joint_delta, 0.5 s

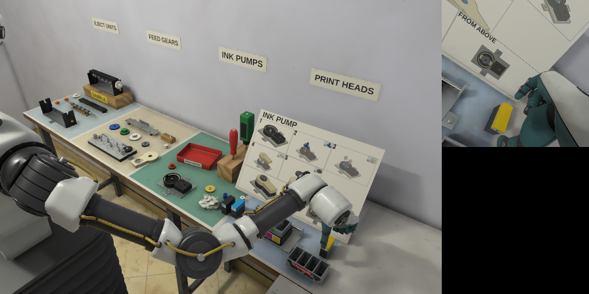R joints 39 49 62 51 -72 -21, 530 -607 77, -1 0 -100, 100 -2 -1, 43, tips 15 7 124, 15 86 125, 6 44 74, -10 40 66, -21 39 59. Torso joints 343. Base. Camera -151 -775 803, 64 53 -55, 63 -78 -2

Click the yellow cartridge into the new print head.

R486488476508533474500t500500500i500500500m500500500r500500500l500500499 B500500500
